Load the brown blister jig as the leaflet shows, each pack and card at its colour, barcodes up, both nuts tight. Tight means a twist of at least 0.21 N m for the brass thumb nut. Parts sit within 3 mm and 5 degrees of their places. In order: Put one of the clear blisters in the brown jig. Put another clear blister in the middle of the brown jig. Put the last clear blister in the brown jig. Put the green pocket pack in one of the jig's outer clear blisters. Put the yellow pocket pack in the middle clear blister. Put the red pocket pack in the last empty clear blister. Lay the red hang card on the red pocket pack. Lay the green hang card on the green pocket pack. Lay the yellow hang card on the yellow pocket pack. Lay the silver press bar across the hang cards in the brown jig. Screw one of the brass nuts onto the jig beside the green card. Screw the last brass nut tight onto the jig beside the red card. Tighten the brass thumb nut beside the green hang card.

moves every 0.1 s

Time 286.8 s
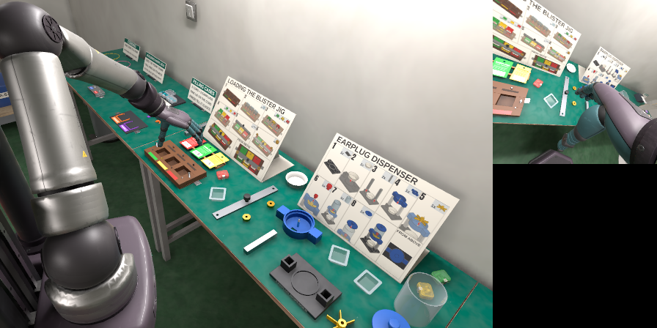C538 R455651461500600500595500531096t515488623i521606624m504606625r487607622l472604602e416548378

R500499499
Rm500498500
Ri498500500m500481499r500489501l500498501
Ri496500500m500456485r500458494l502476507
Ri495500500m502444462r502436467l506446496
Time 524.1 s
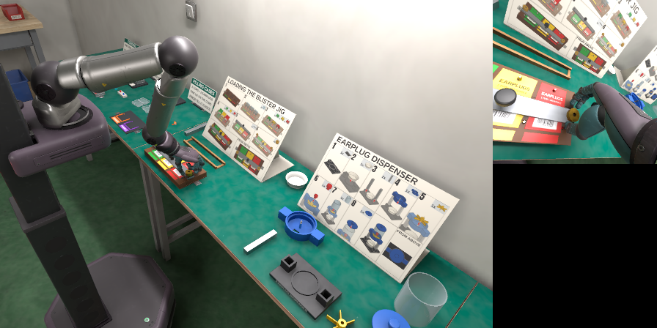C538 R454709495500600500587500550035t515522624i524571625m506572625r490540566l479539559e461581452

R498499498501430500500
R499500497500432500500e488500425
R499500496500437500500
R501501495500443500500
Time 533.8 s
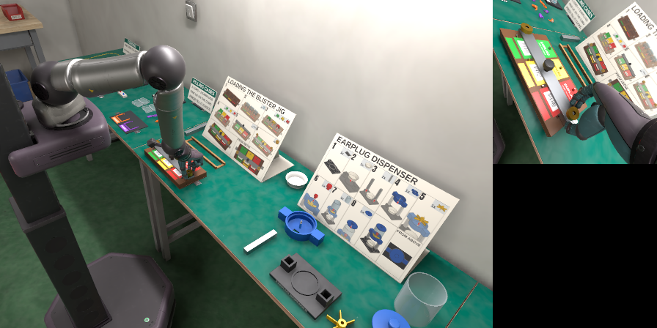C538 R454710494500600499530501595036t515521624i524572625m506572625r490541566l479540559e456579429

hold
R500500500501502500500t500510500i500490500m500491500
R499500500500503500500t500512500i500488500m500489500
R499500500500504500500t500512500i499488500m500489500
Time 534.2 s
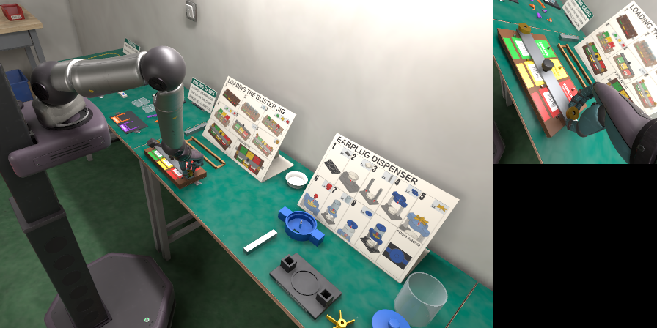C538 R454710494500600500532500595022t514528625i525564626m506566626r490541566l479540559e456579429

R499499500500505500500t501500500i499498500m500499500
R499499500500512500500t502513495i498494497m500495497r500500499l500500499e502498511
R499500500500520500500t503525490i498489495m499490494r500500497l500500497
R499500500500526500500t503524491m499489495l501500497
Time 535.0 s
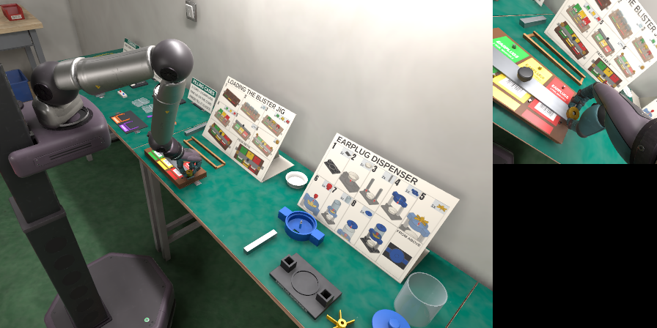C538 R454710494500600500572500569019t514529624i524562625m506565625r490541561l479540555e459579441

R499499499499530500500r500500497l500500498
R499498499499531500500l500501498
R499499499500531500500i498484494r500501497l500501498e504513516
R499499499500530499500
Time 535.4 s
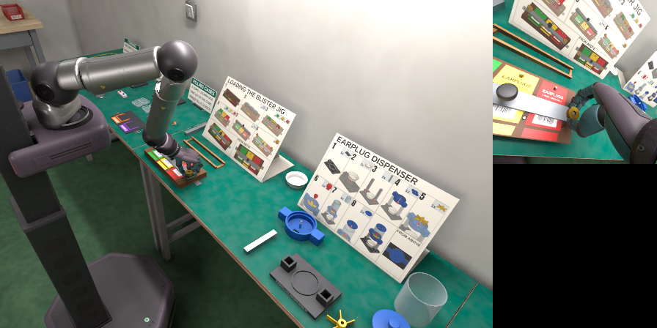C538 R454710494499600500592501540019t514530624i524563625m506565625r490541558l479541552e461582448

R499499499500530499500
R499499499500530500500m500485494r499501499l500501499
R499499499500530500500e503514511
R499499499500530500500
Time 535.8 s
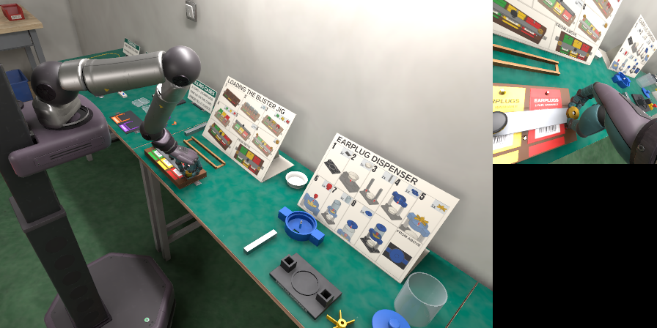C538 R454710494500600500600500507018t514530624i525562625m507565625r490542557l478542551e462587452

R499499499499530500500t506531487r500501499
R499499499499530500500e503515507
R499499499500530500500
R499499499500530500500
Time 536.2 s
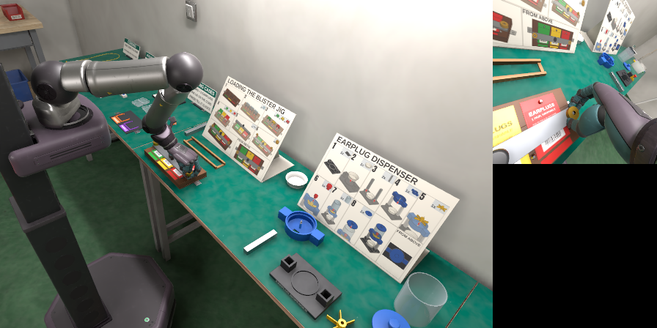C538 R454710494500600500596500473019t514530624i525562625m507565625r490543556l478542551e463592454

R499499499500530500500
R499498499500530500500e501516502
R499499499500530500500
R499499499500530500500
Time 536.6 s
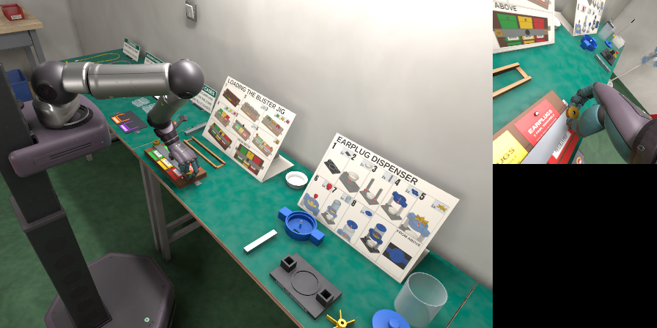C538 R454710494500600500582500442019t515530624i525562625m507565625r490543556l478542551e463597455

R499499499500529500500
R499499499500529500500
R499498499500530501500e502515496
R499498499500530501500
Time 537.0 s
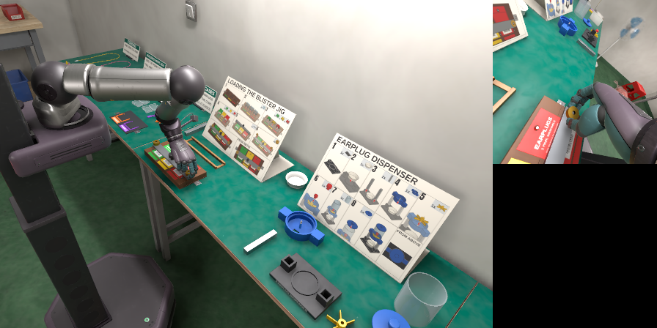C538 R454710494500600500558500419019t515530624i525563625m507565625r490543556l478542551e464601455

R499499499500530500500
R499499499500530500500
R499499499500530500500
R499498499500530500500e500513491
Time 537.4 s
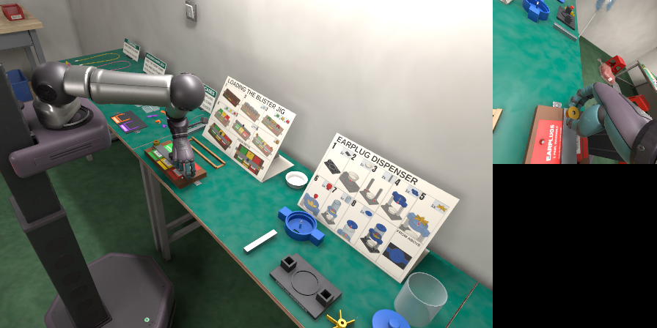C538 R454710494500600500527500404018t515530624i525562625m507565625r490543556l478542551e464606453

R499499499500530500500
R499499499500530500500
R499498499500530500500
R498498499500530500500
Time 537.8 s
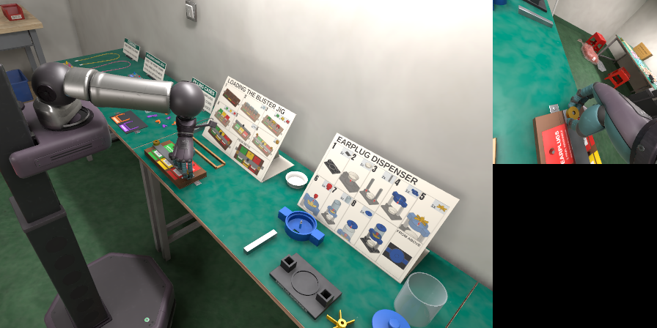C538 R454710494500600500494500400018t514530624i525562625m507565625r490543556l478542551e464610451

R498498499500530500500e498514487
R498499499500530500500
R498499499500530500500t507531487
R498498499500531500500
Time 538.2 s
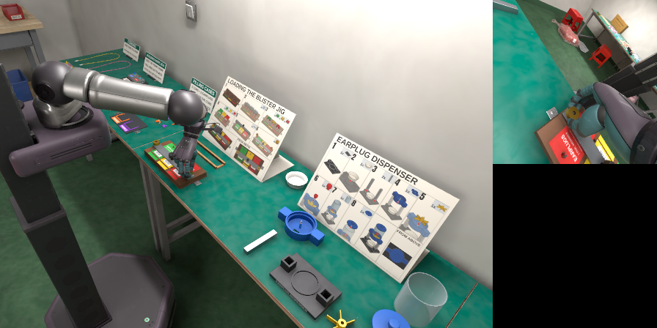C538 R454710494500600500461500408018t513530624i526562625m507565625r490543556l478542551e463614447

R498498499501531500500
R498498499501531500500
R498498499501529500500t510531487
R497498500500524500500
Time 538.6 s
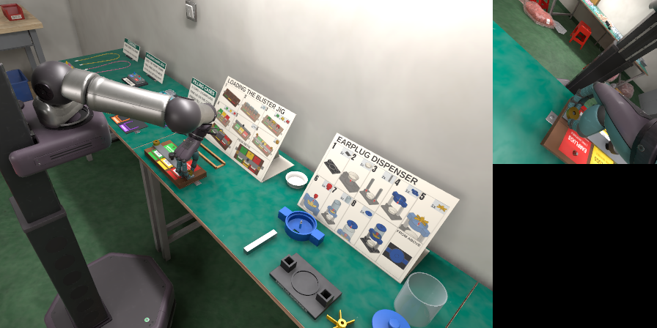C538 R454710494500600500433500426018t511530624i526561625m507565625r490543556l478542551e462616441

R497498500500518500500
R497498500500514500500
R497498500500511500500t513530487
R499499500500500500500
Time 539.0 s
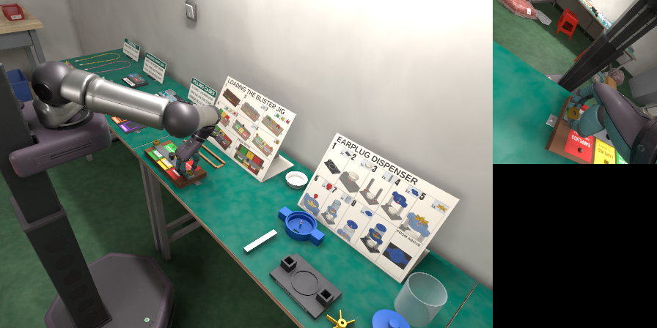C538 R454710494500600500422500437018t511530624i526561625m507565625r490543556l478542551e461618438

hold
hold
Rt514530487i495486494m498485493
hold
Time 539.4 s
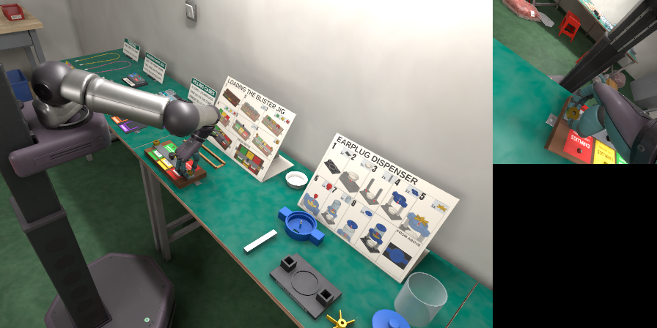C538 R454710494500600499425499434018t512530624i525562625m506565625r490543556l478542551e461617439

hold
R498499500500504499500t515532486i496484494
R498499500500510499500
R498499500500515500500
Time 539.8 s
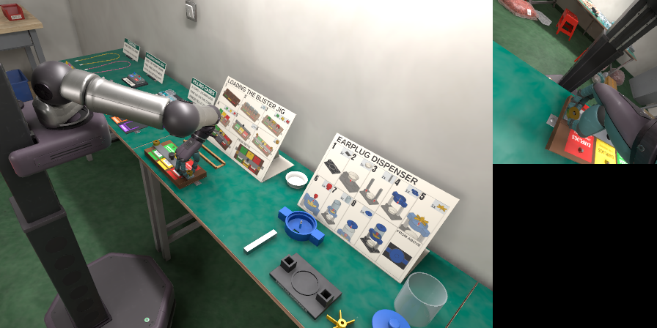C538 R454710494500600499422500438018t512530624i525562625m505564625r490543556l478542551e461617439

R498499500501518500500
R498499500501515500500
hold
R498499500500505500500
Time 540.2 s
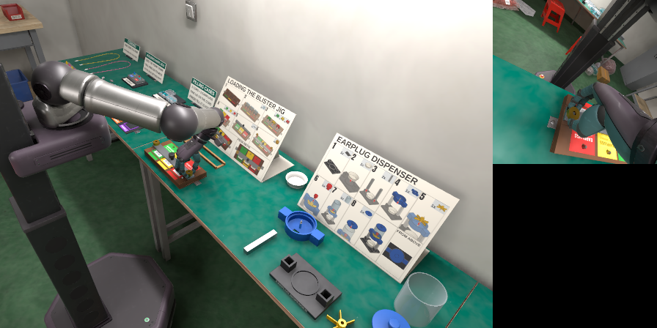C538 R454710494500600500414500450018t512530624i525562625m505564625r490543556l478542551e460618435

Rt516532485i496483493
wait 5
R499499500500500500500t517533485
hold
hold
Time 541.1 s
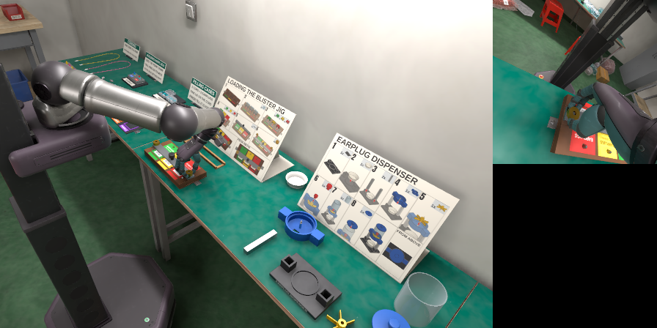C538 R454710494499600499413499450018t512530624i525562625m505564625r490543556l478542551e460619436

hold
Rt512527490i497486495m500488495
Rt506511497i498495498m500495498
Rt500499500i500501500m500501500
Rt500497500i500503500m500503500
Rt501496500i500505500m500505500
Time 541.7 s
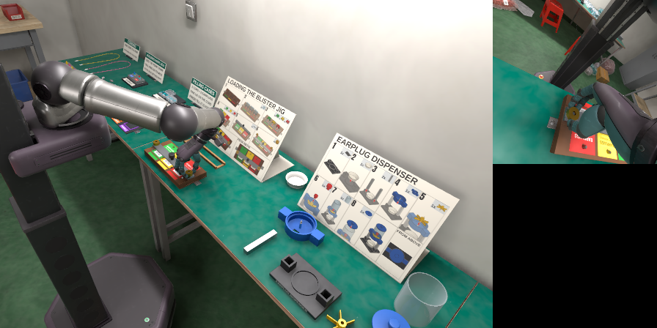C538 R454710494499600499413499450023t512527624i525564625m505566625r490543556l478542551e460619436

Rt502492500i500509500m500509500r500498503l500500502
Rt503493500i499508500m501505500r500498506l500499504
Rt502496500i499505500r500498506
Ri499501500r500500503l501498505
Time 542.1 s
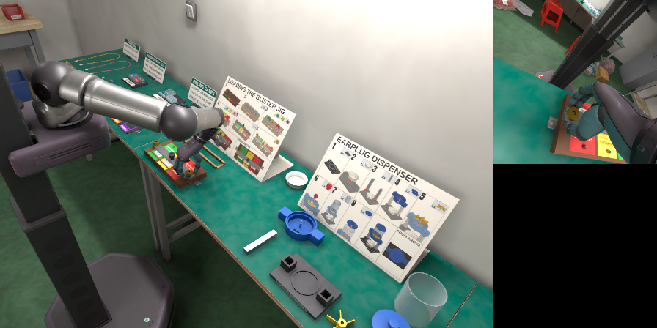C538 R454710494499600499413499451037t515520624i524573625m506573625r490540561l478541554e460619436

Rt500501500r500500502l500499503
Rr500500502
Rl500500502
Rr500500502
Rr500500502
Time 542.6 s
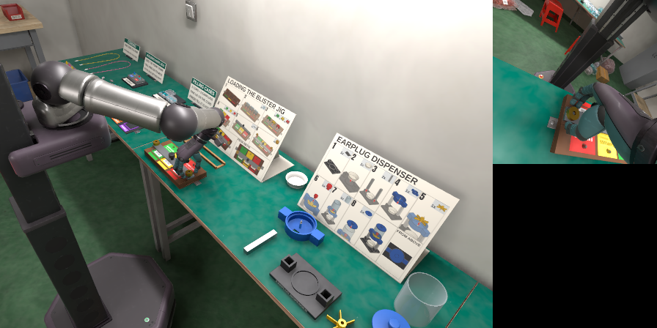C538 R454710494500600499413499451036t515521624i524573625m506573625r490540565l478540559e460619436

Rr500500502
R499497500
R498490500501500499500l501499501
R496484501501497499500
R495482503501491499500
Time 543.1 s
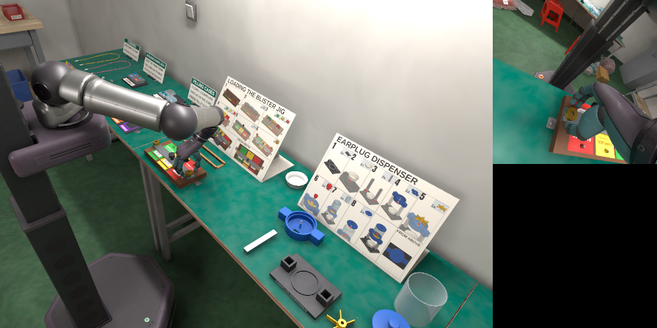C538 R454708494500600500413500450036t515521624i524573625m506573625r490540566l479539560e460617435

R492484507500482500500
R488486512500472500500
R485488516499463500500e506490535
R482490519500457500500
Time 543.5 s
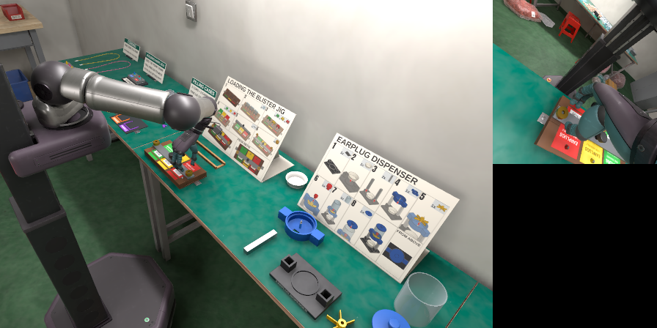C538 R451703497500600500430500429036t515521624i524573625m506573625r490540566l479539560e462613442

R480492520500454500500
R480494520500454500500
R481496519500453500500
R482498518500453500500e498491542
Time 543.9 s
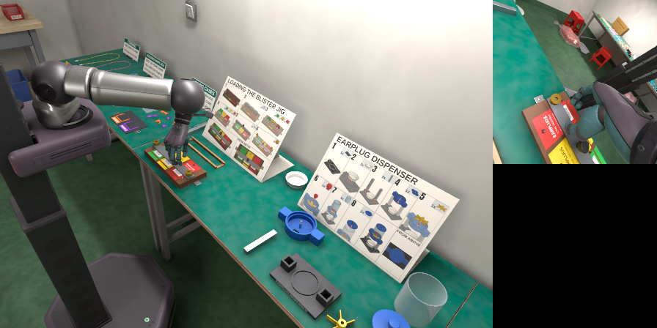C538 R445701504500600500475500403036t515521624i524573625m506573625r490540566l479539560e464609456

R482498518500453500500e497491538
R482499517500453500500e495490538
R483499517500453500500e494489536
R483499517500453500500e494489533
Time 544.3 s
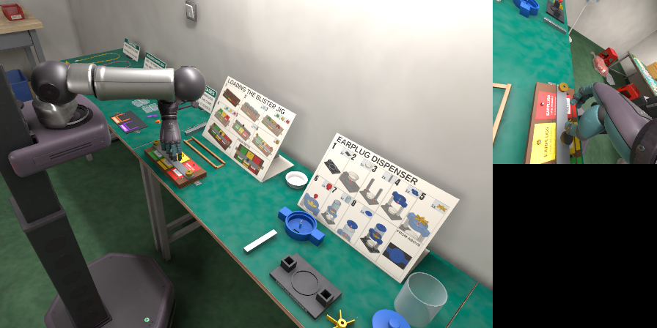C538 R440701511500600500528500404036t515521624i524573625m506573625r490540566l479539560e463606468

R483499517500453500500e493490530
R483499517500453500500
R483499516501453500500
R483499516501453500500
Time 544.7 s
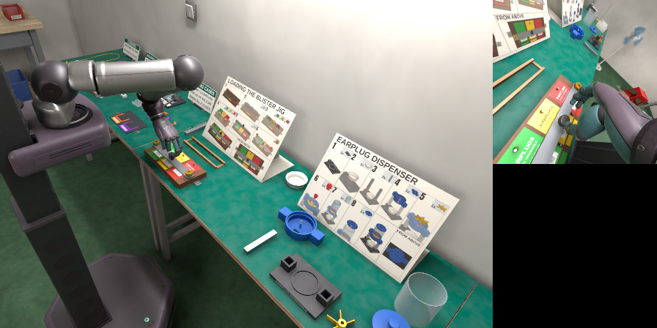C538 R435701517499600500574500432036t515521624i524573625m506573625r490540566l479539560e461602478

R484499516501453500500e492485519
R484499516500453500500
R484500517500453500500
R483499517500453500500
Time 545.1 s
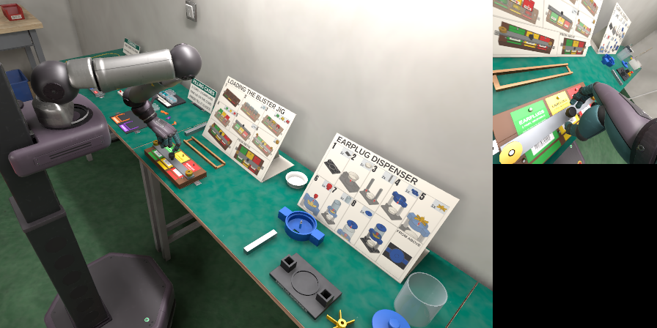C538 R430701522499600500598501479036t515521624i524573625m506573625r490540566l479539560e458596484

R483499517500453500500e494480509
R483499516500453500500e495480505
R483499517501453500500e495481502
R482500517501453500500e496478501
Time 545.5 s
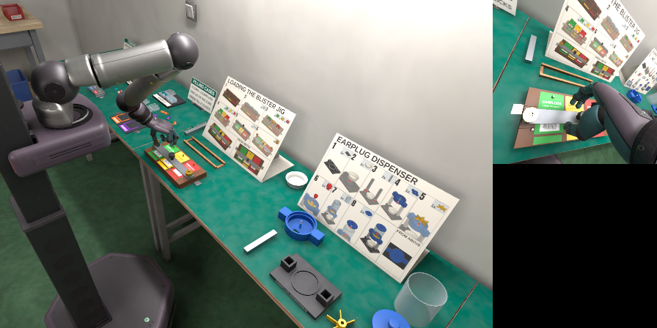C538 R424701529499600499595501533036t515521624i524573625m506573625r490540566l479539560e456589487

R481499518501453500500e495479500
R481500518500453500500e496479498
R481500519500453500500e496481497
R481502519500453500500
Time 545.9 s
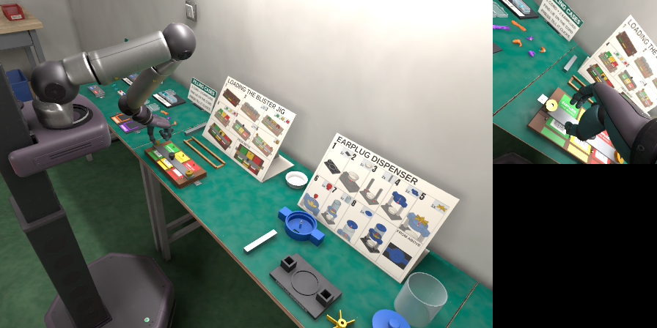C538 R418701535500600499564501577036t515521624i524573625m506573625r490540566l479539560e455583487

R481503519500456500500
R483505517500462501500
R487507514500470501500
R491508509501480501500
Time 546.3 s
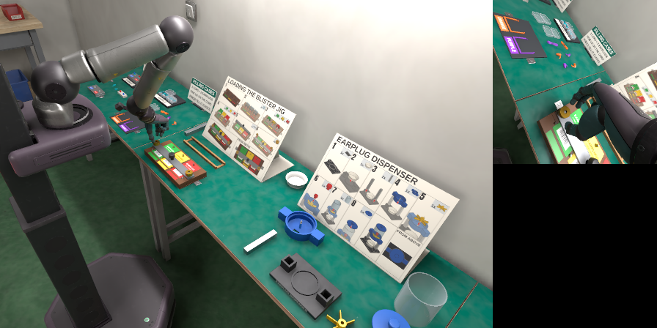C538 R413703541500600499524501597036t515521624i524573625m506573625r490540566l479539560e453579488

R495508504501489500500
hold
hold
hold
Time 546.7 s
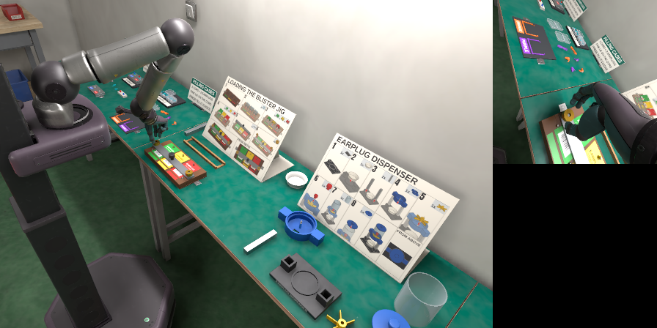C538 R412705543500600499514501599036t515521624i524573625m506573625r490540566l479539560e453580489

hold
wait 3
R500505499
R500511499
R500514499
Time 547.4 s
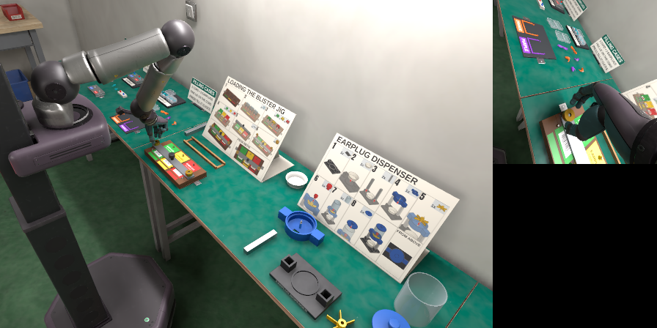C538 R412706543500600499514501599036t515521624i524573625m506573625r490540566l479539560e454582489

R500513500
R500509499
hold
hold
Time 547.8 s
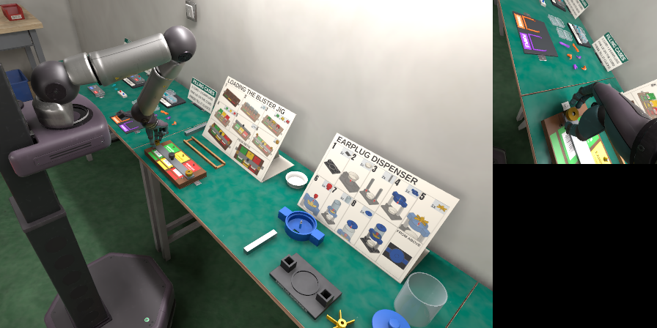C538 R412710543500600499514501599036t515521624i524573625m506573625r490540566l479539560e455586490

hold
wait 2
R500499499500501500500t500505500i500494500m500495500
R500499499500502500500t500511500i500488500m500489500e502502497
R500499500500503500500i500488500m500489501e502503498
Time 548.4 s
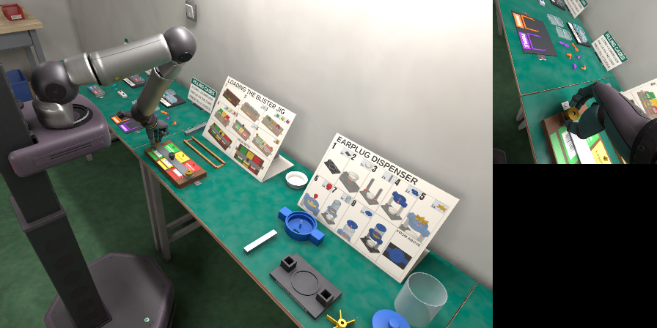C538 R412710543500600499516501599023t515527624i524565626m506566625r490540566l479539560e455586489

R500499499500505500500t500510501i500495500m500490501e501502500
R500499499500512500500t501504499i499497499m500498499
R500500499500520500500t502517494i498492497m499493495r500500498l500501498
R500501499500526500500t503529488i497486495m499487492r500500497l501500497
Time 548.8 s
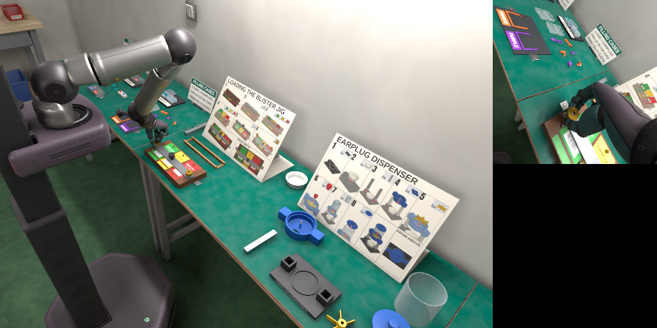C538 R412710543500600499530501595020t514528624i524562625m506565625r490540565l479539559e454587490

R500500499500529500500t504531487i497485494m499485492
R500499499500529500500t505531487r500500497l501500497e497518511
R500499499500530500500t506532487i498484494m499483493r500500497
R500499499500530499500l500500498
